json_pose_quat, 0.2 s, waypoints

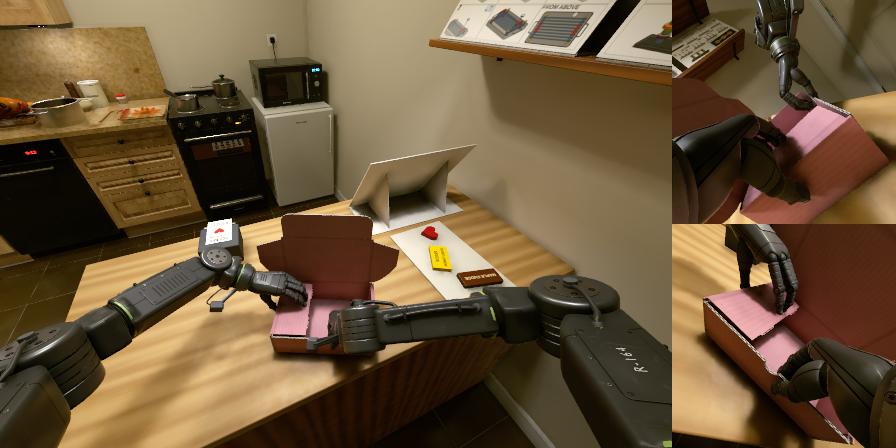R 439 -22 895, -13 14 -98, 99 6 -12, 0, tips 15 35 105, 18 44 104, 5 43 103, -10 40 101, -24 43 91. L 536 84 907, -1 -40 -92, 11 91 -39, 66, tips 13 -2 105, 18 -80 106, 3 -81 105, -10 -77 102, -24 -78 91. Base. Head -4 39. Camera 134 -6 1485, 78 -5 -63, -7 -100 0
{"right": {"position": [0.439, -0.022, 0.895], "rotation": [0.092, -0.684, -0.723, -0.006], "gripper": 0.000, "thumb": [0.015, 0.035, 0.105], "index": [0.018, 0.044, 0.104], "middle": [0.005, 0.043, 0.103], "ring": [-0.010, 0.040, 0.101], "little": [-0.024, 0.043, 0.091]}, "left": {"position": [0.536, 0.084, 0.907], "rotation": [0.004, 0.058, 0.978, -0.202], "gripper": 0.066, "thumb": [0.013, -0.002, 0.105], "index": [0.018, -0.080, 0.106], "middle": [0.003, -0.081, 0.105], "ring": [-0.010, -0.077, 0.102], "little": [-0.024, -0.078, 0.091]}, "base": [0.000, 0.000, 0.000], "head": [-0.067, 0.680]}

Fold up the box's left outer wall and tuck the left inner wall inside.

{"right": {"position": [0.436, -0.023, 0.878], "rotation": [0.099, -0.686, -0.721, 0.007], "thumb": [0.019, 0.074, 0.079], "index": [0.016, 0.025, 0.094], "middle": [0.004, 0.036, 0.099], "ring": [-0.010, 0.037, 0.100]}, "left": {"position": [0.539, 0.087, 0.901], "rotation": [0.004, 0.058, 0.985, -0.163], "gripper": 0.060, "thumb": [0.013, -0.006, 0.106], "index": [0.018, -0.077, 0.106], "middle": [0.003, -0.079, 0.105], "ring": [-0.010, -0.076, 0.102], "little": [-0.023, -0.077, 0.091]}}
